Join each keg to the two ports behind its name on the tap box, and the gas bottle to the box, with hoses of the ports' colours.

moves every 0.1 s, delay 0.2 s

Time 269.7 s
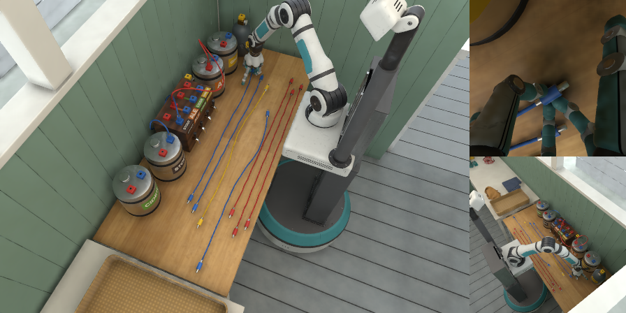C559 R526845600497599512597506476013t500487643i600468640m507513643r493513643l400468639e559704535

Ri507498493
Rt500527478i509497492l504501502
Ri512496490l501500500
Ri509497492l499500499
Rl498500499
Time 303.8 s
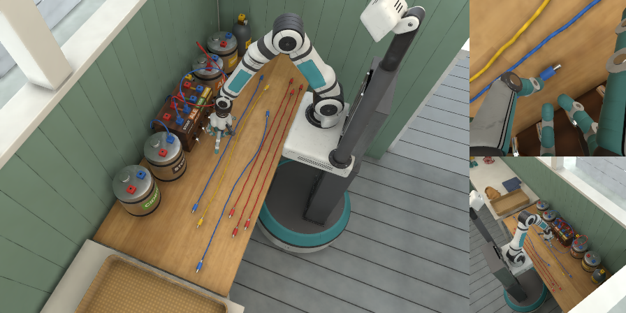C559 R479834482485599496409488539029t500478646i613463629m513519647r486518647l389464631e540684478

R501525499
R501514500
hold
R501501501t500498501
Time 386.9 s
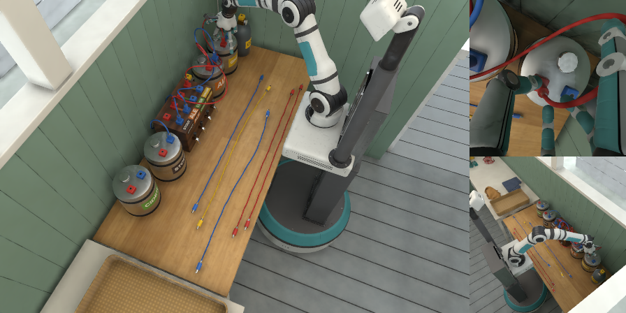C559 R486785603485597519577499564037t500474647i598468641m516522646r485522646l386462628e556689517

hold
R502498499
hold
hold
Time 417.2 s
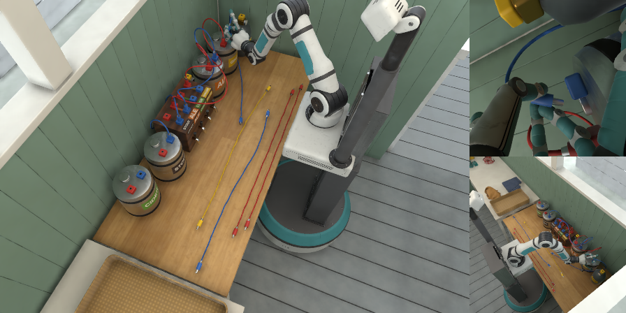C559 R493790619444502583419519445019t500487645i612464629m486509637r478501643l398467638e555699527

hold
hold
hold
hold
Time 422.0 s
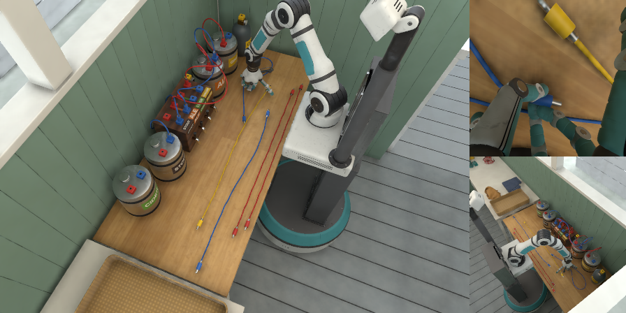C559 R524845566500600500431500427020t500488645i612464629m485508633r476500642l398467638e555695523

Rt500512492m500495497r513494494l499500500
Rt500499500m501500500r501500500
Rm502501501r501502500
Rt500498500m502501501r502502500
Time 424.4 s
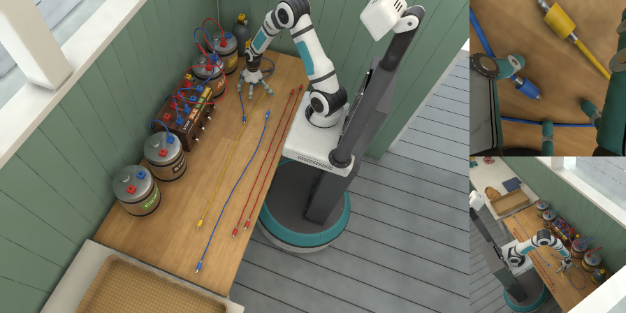C559 R524845566500600500431500427104t500440647i613464629m535548647r465548647l387464629e555695523

R501478500
R501463499500501500500
R503454499500505500500
R509461500501518500500
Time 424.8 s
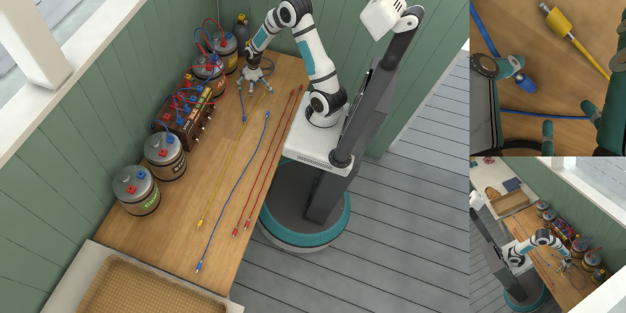C559 R524836566500600500431500428104t500440647i613464629m535548647r465549647l387464629e558690519

R516475501500531500500
R516485503500538500500
R512487505500539500500
R507487506500539500500
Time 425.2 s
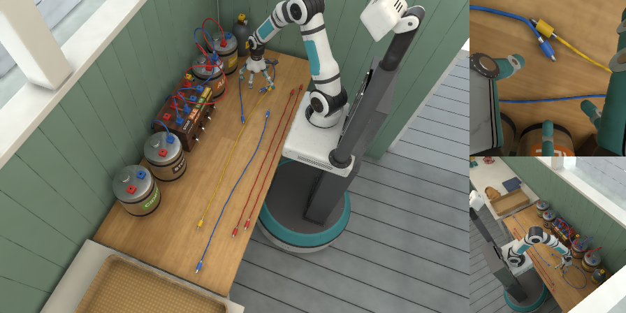C559 R529824566500600501409500459104t500440647i613464629m535548647r465549647l387464629e565682513

R505488508499539500500
R501488511499539499500
R496488514498539499500
R491493517498537498500
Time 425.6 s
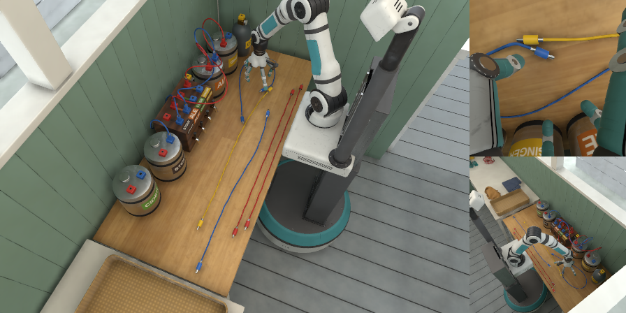C559 R530819570501600500401501516104t500440647i613464629m535548647r465549647l387464629e567681512

R489501517498532498500
R492514510499520499500
R497522503
R501517499
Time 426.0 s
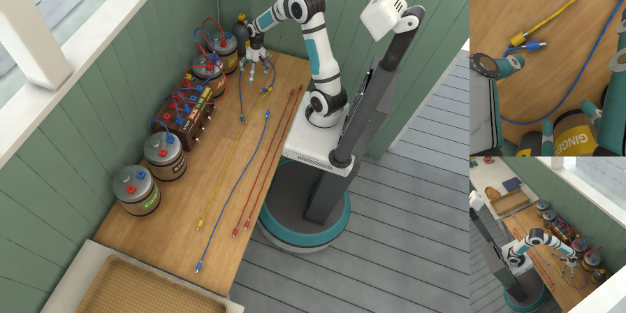C559 R527820576502600496418504557104t500440647i613464629m535548647r465549647l387464629e564685517

hold
hold
hold
R508499496501506500500
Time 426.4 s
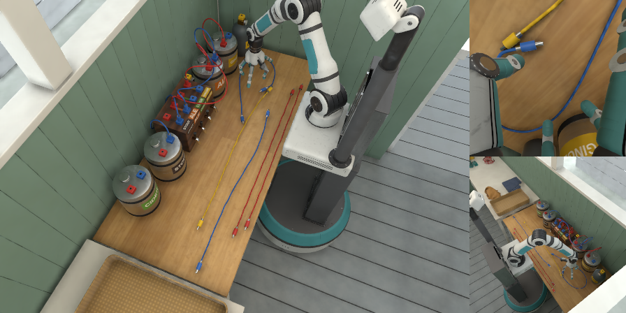C559 R527824576502600496418504557104t500440647i613464629m535548647r465549647l387464629e562687519

R517499491501513500500
R526499487501519500500
R530499485502523501500
R530499485502523501500
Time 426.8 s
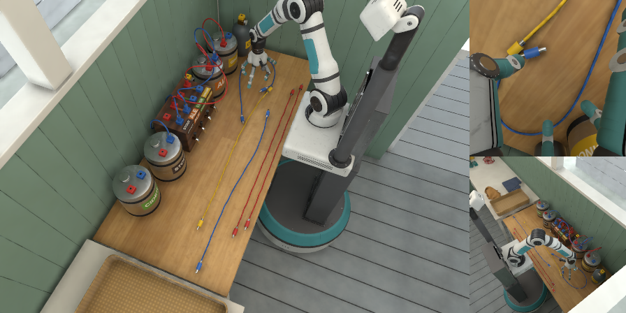C559 R533824573501600497429503570104t500440647i613464629m535548647r465549647l387464629e566685517

R526499487501519500500
R515499492501511500500
R506499497
hold
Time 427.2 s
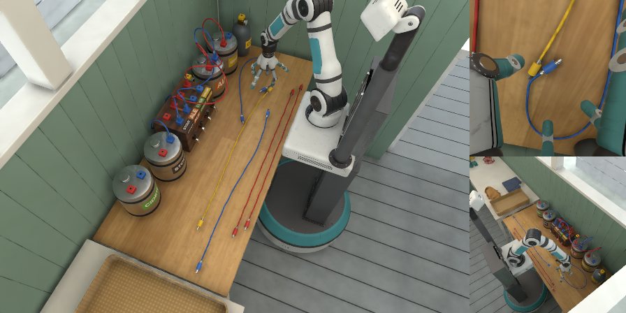C559 R543824568500600500450500587104t500440647i613464629m535548647r465549647l387464629e571681513

hold
Rt500502500m499499500r501499500
Rt500505500m497496500r503496500
Rt500509500m495494500r505493500
Rt500511500m494492500r506491500
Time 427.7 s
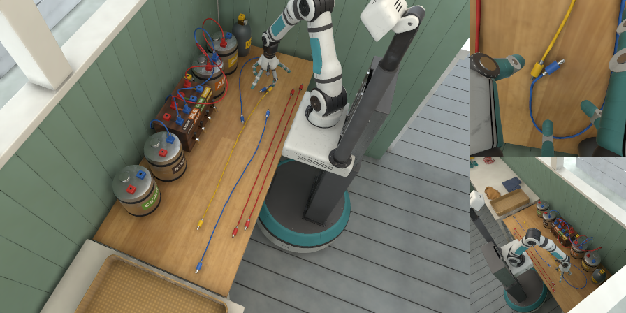C559 R543824568500600500450500587103t500440647i613464629m535548647r465548647l387464629e571680513

Rt500511500m493491500r507490500
Rt500511500m493490500r507490500
Rt500511500m493490500r507490500
Rt500512500m493490500r507490500
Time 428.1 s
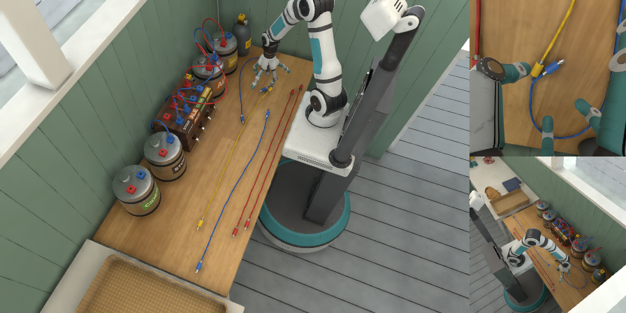C559 R543824568500600500450500587076t500454647i613464629m528538647r473537647l387464629e571680513

Rt500512500m493490500r507490500
Rt500511500m493490500r507490500
Rt500511500m493490500r507490500
Rt500505498m497496498r503496498
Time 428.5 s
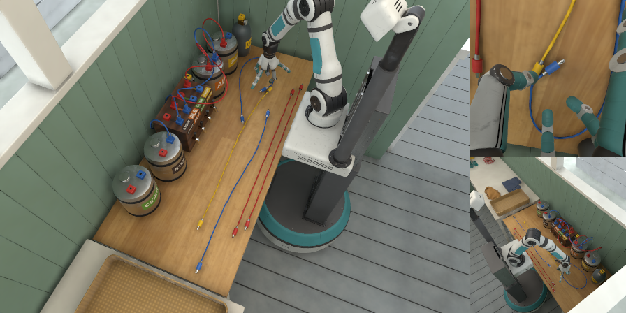C559 R543824568500600500450500587052t500467647i613464629m520528647r480527647l387464629e571681513

Rt500517492i496501503m490487493r509487493l503501503
Rt500502500i500499500m498498500r502498500l500499500
Rt500505498i499500500m497495498r503496498l501500501
Rt500513492i497501503m492488493r508489493l504501504
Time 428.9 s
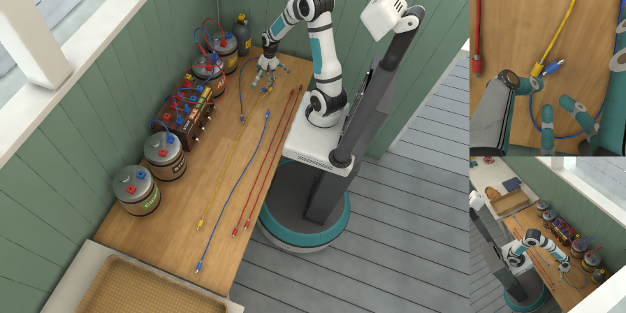C559 R543824568500600500450500587025t500481643i611464631m513517644r487517644l388464630e571681513

Rt500497503i501500499m501501502r499502502l499500499
Rt500504499i499500501m497496499r503496499l501501501
Rt500489507i503499497m505508505r495508506l498500498
Rl496499496
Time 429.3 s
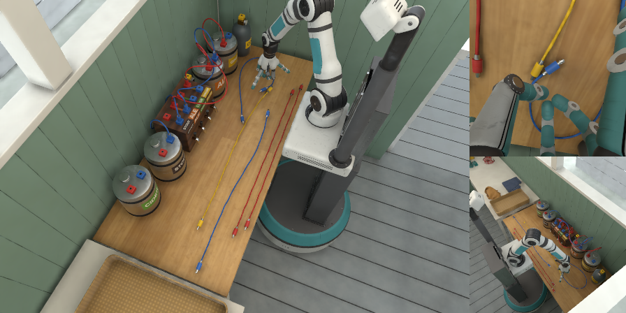C559 R543824568500600500450500587014t500485642i611464631m509512643r491513643l389464631e571680513

Rl496499496
Ri501500499r498502501
Rl496499496
R500502499l496498496
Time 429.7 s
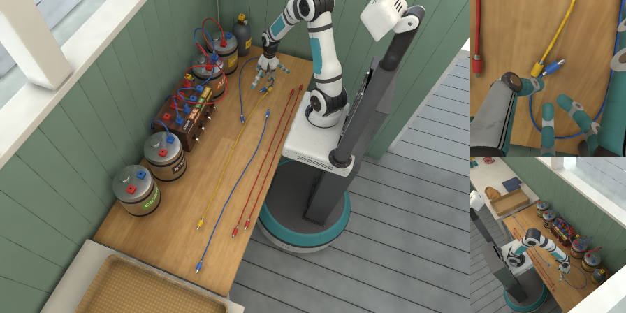C559 R543824568500600500450500587028t500478647i613463629m513518646r487518647l391465632e571681513

R498513498498500503500l496498496
R497526497496499506500
R497532497496498506500l497499497
R498531498498498505500
R499527498499499503500
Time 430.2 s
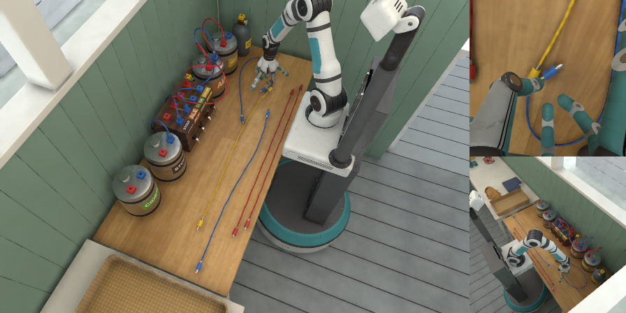C559 R542830567496600497450501586029t500478647i613463629m513518646r487518647l389464631e570683517

R500522499
R498513502
R497505506
R496501506
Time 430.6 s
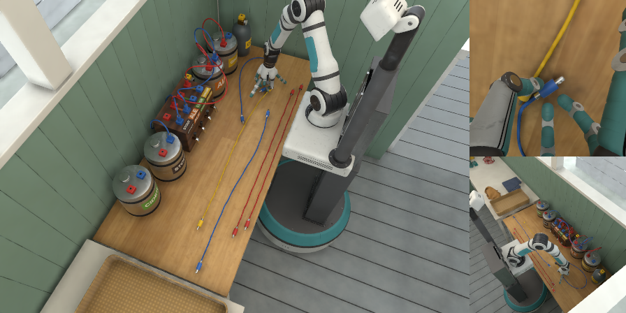C559 R541842566492599494448501585029t500478647i613463629m513518646r487518647l389464631e567691526

R497500505
R498503503
R500505501
R501504500
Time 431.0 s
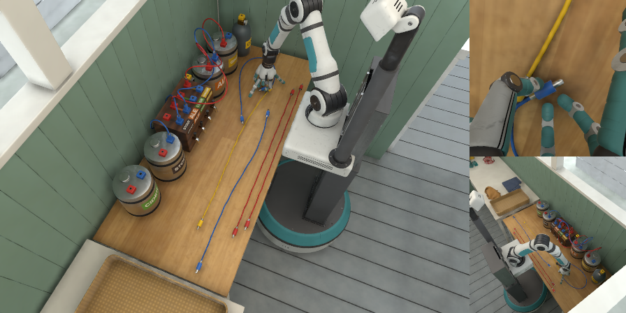C559 R539844569492599494448501586029t500477647i613463629m513518646r487518647l389464631e566693527

hold
hold
Rr499502501
Rt500502500m500499500r500500501l499500499
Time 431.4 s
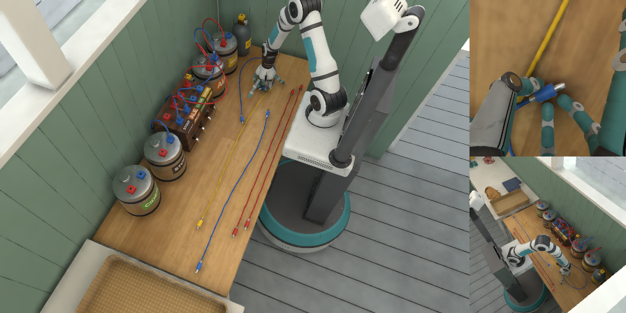C559 R539845570492600495448500586028t500477647i613463629m513518646r488517646l389464631e565694528

Rt500505500m498497500r502498501
hold
Rt500505500m497497501r502497501
Rt500501499m497496500r502497500
Rm501500500r502496501
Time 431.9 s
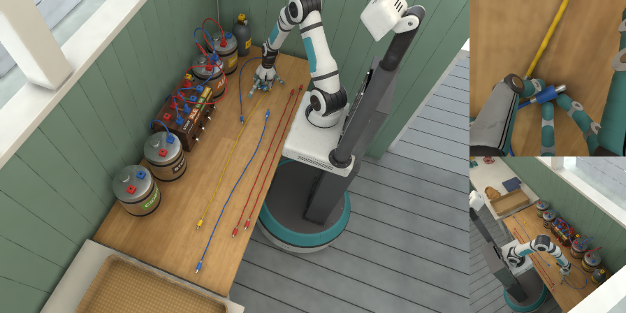C559 R539845570492600495448500586022t500481647i613463629m512516647r489515646l390464632e565694528

Rm501500499r502496500
Rr502497500
Rt500507497i499500501m496494497r502496498
Rt500521487i496501504m488483489r509486489l501500500
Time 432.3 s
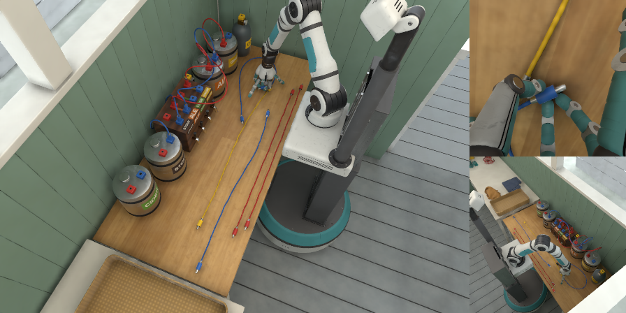C559 R539845570492600495448500586020t500481646i613463629m512516647r492512646l390464632e565694528

Rt500532476i494502505m481475480r516477480l503501503
Rt500534472i494502505m482475478r517474476l505502504
Ri494502505m485476480l505502504
Rt500532474i494502505r515474477l505502504
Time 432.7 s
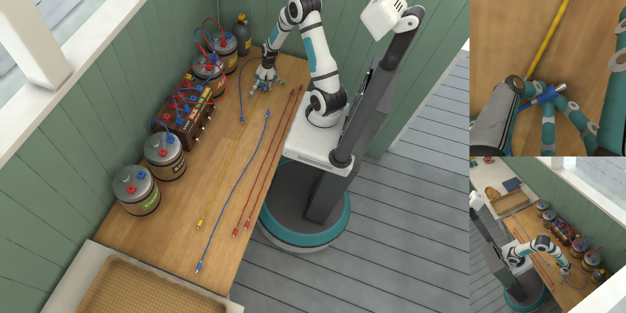C559 R539845570492599494448500586012t500484645i609465633m507512644r494511645l393465635e565694528

Ri494502505m487476480l506502504
Ri494502504
Ri494502504
Ri507498493l504501503
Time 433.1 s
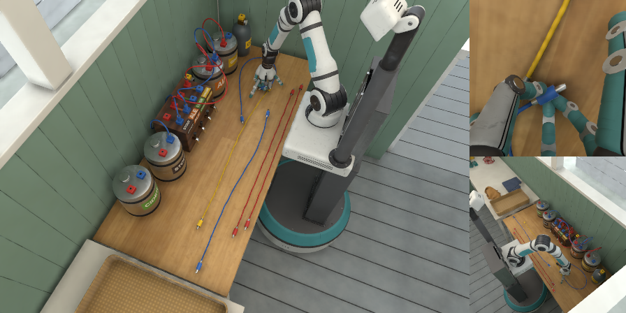C559 R539845570492600494448501586012t500484645i602467638m507512644r494511645l398467638e565694528

Ri511497491l503501502
Ri511496490
Ri507497494
Rl502500501
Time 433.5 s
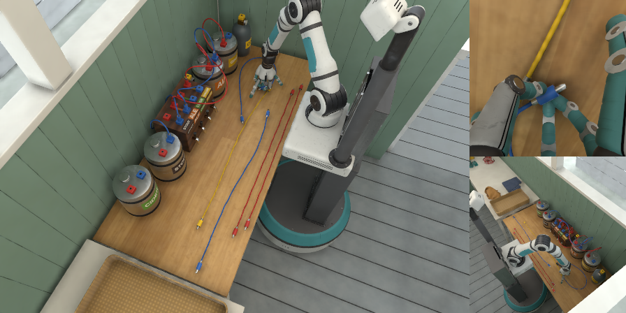C559 R539845570492600494448501586012t500484645i607466634m507512644r494511645l399467639e565694528

hold
Rl501500501
hold
hold
hold
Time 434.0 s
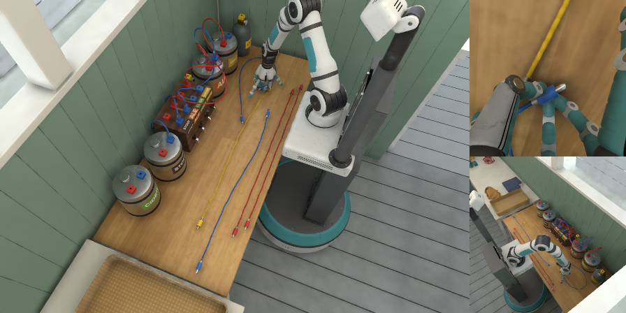C559 R539845570492600494448501586012t500484645i611463629m507512644r494511645l399467639e565694528

Rt500518489m493487491r508486490l501500500
Rt500499500m500499500r500499500l500500499
Rm500501500r500501500l499500500
Rr500501500
Rt500501499m500500499r499501499
Rt500500499m501500499l501500501
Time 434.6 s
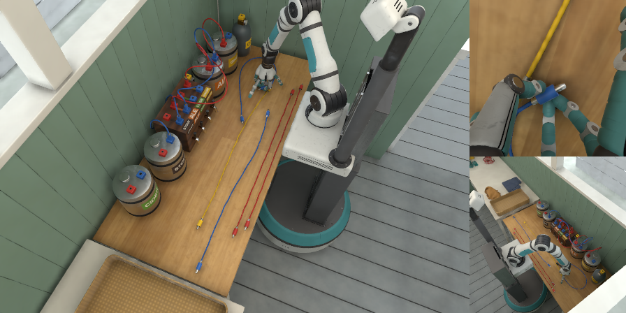C559 R539845570492600494448501586015t500482646i611463629m508513645r494512645l399467638e565694528

Rt500496500m503504500r497504500
Rt500489500i501500500m508509501r491511501l497499498
Rt500485501m511512502r488514502l496499497
Rt500486501m510512501r486516501l489496490
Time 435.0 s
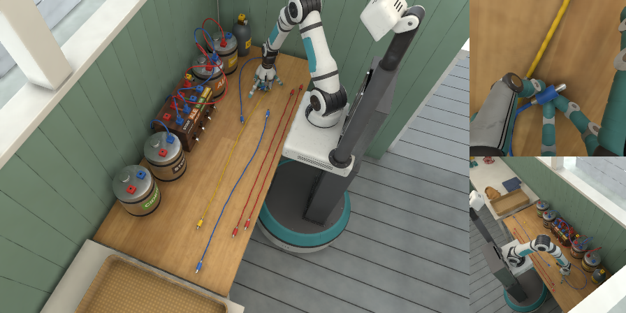C559 R539845570492600494448501586018t500480645i611463629m508515644r493513645l398467638e565694528

Rt500488501m509510501r485517501l491497492
Rt500489501m507510501r484519501
Rt500489501m507510501r484521501
Rt500488500m507510500r484522500
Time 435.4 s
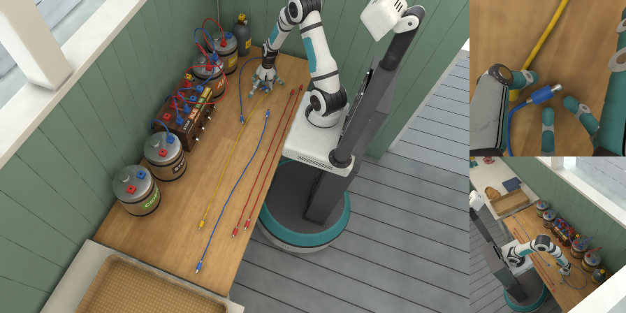C559 R539845569492600494448500585055t500463646i613463629m520529646r480528644l390464632e565694528

Rt500488500m508510500r484522500
Rt500488500m508510500r484521499
Rt500489500m507510500r485520498
Rm505507500r488516499
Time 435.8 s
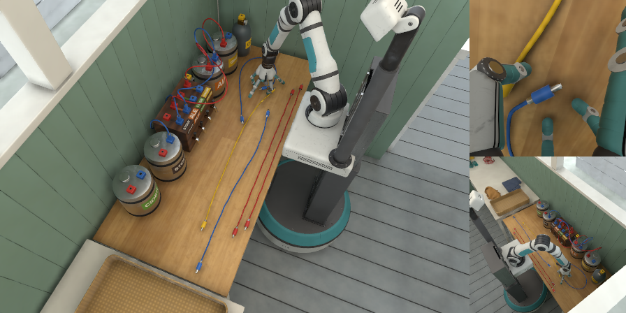C559 R539845569492600495448500586090t500448647i613463629m529540647r466547644l388464630e565693528

Rt500497500
Rt500499500m502502500r497504501
Rr500499502
Rr503496503
